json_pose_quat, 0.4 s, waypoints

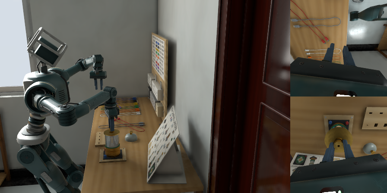R 422 -269 176, 0 0 -100, -23 97 0, 27. L 340 231 281, 0 0 -100, -97 26 0, 27. Base. Camera 440 -1783 805, 11 95 -29, 99 -12 -1
{"right": {"position": [0.422, -0.269, 0.176], "rotation": [0.002, 0.117, -0.993, -0.002], "gripper": 0.027}, "left": {"position": [0.340, 0.231, 0.281], "rotation": [0.001, -0.609, 0.793, 0.002], "gripper": 0.027}, "base": [0.000, 0.000, 0.000]}

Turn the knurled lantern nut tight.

{"right": {"rotation": [0.000, -0.329, -0.944, 0.001], "gripper": 0.022}}
